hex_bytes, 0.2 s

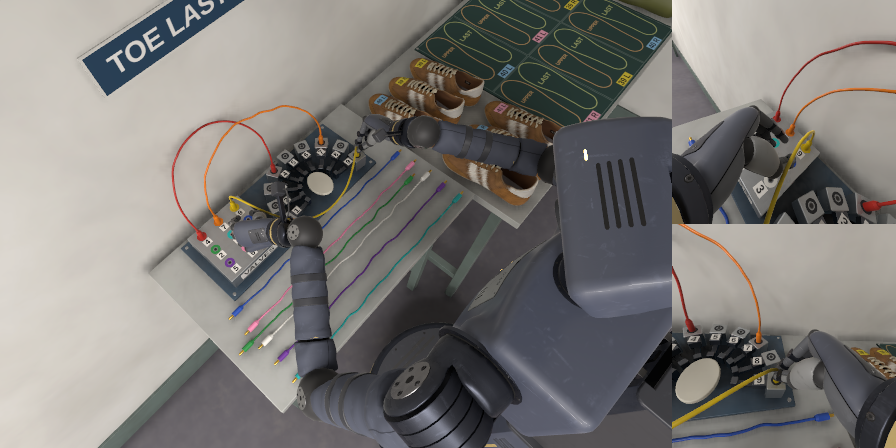R 29 959 712, -46 89 -5, -37 -13 92, 0, tips 17 41 126, 18 53 126, 6 44 69, -10 41 61, -21 40 55. L -249 934 495, -30 66 69, 92 0 39, 10, tips 15 -29 124, 15 -64 126, 7 -44 74, -10 -41 66, -21 -39 60. Base. Camera 1056, -3 89 45, 100 3 0

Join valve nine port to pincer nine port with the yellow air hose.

800800800800800800FFF8047F68038038028018008008008008008008008008008EE75F92385D81F7AAE59800800800800800800800800800800800800800800800800800800
